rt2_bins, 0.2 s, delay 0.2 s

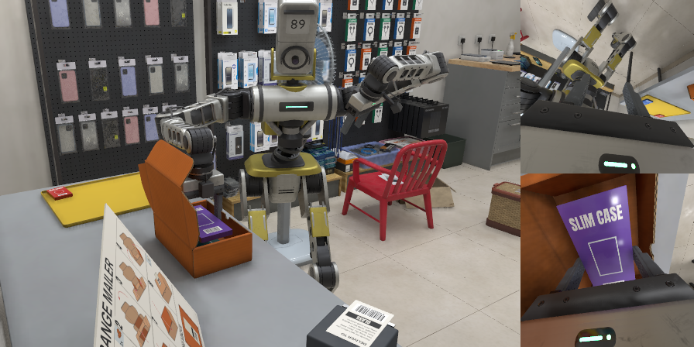R 558 -340 80, 0 -1 -100, -41 91 0, 83. L 324 123 250, -45 -21 -87, 58 -81 -11, 60. Base. Camera 1657 -360 602, -93 14 -34, 15 99 1

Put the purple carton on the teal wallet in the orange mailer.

0 128 128 116 128 128 128 83 128 128 128 128 128 128 116 128 128 128
